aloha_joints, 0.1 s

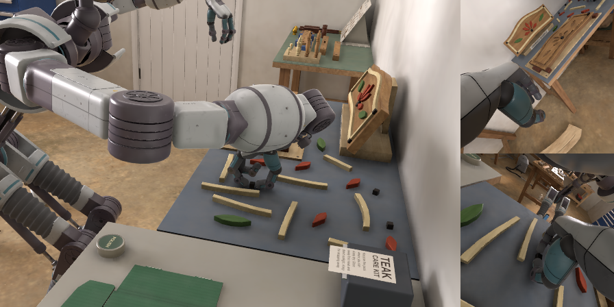R joints 128 42 -98 89 124 -106 -123, 679 -211 3, -4 1 -100, -99 13 4, 6, tips 24 39 133, 27 76 136, 9 54 93. L joints 133 112 -77 104 114 -79 -37, 452 683 176, 0 0 -100, -86 51 0, 26, tips 22 -35 153, 30 -81 154, 6 -81 154. Torso joints 275. Camera 721 -1272 609, -9 89 -44, 99 12 6
[2.323, 1.954, -1.350, 1.818, 1.997, -1.379, -0.639, 0.22, 0.022, -0.035, 0.153, 0.030, -0.081, 0.154, 0.006, -0.081, 0.154, 2.237, 0.728, -1.706, 1.551, 2.168, -1.852, -2.139, 0.05, 0.024, 0.039, 0.133, 0.027, 0.076, 0.136, 0.009, 0.054, 0.093, 0.275]

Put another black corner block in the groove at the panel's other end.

[2.324, 1.954, -1.349, 1.818, 1.997, -1.379, -0.638, 0.22, 0.022, -0.035, 0.153, 0.030, -0.080, 0.154, 0.006, -0.082, 0.154, 2.237, 0.728, -1.706, 1.551, 2.169, -1.852, -2.138, 0.01, 0.024, 0.042, 0.133, 0.027, 0.071, 0.136, 0.009, 0.054, 0.093, 0.275]
